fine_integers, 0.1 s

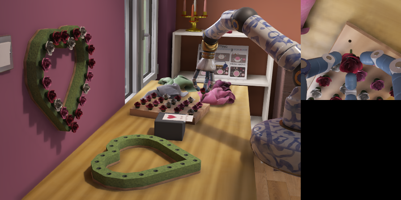R 435 -485 112, 8 1 -100, 17 99 3, 31, tips 0 -24 146, 20 12 146, -20 12 146. Base. Camera 305 1253 529, 21 -94 -27, -97 -22 1
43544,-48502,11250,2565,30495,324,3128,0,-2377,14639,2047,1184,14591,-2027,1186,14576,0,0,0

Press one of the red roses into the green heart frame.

44935,-44660,14024,2570,30497,458,1617,0,-2083,14534,1734,984,14478,-1718,982,14463,3,12,2
